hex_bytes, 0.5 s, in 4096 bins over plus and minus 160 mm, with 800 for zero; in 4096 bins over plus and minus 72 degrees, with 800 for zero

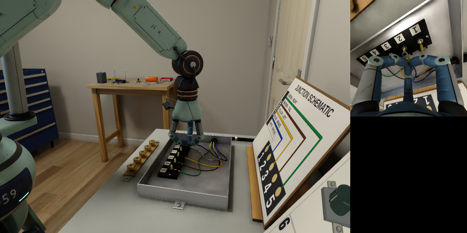R 33 304 637, 0 100 0, 96 0 29, 3, tips 0 -10 132, 11 6 132, -6 2 132. Base. Camera 343, -1 31 95, 100 3 0

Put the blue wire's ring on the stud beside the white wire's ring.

7F87F483A800800800FFF800800800800800800800800800800800800
